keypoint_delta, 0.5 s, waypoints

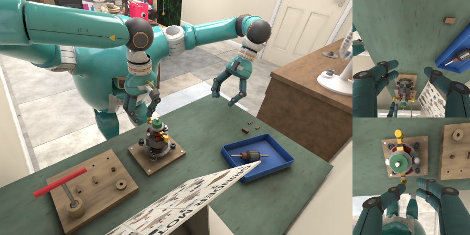R -73 387 459, 2 100 0, -79 1 -61, 19, tips 0 -19 146, 12 17 147, -12 16 146. L 198 395 588, -32 91 -27, 64 0 -77, 49, tips 0 34 146, 12 -33 147, -12 -33 147. Base. Camera 526, 4 65 76, 100 -7 0

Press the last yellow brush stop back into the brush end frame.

R500483500506500505494500496t500494499i500507500m500508500 L500500500503499497497499504t500500500i500499500m500500500 B500500500
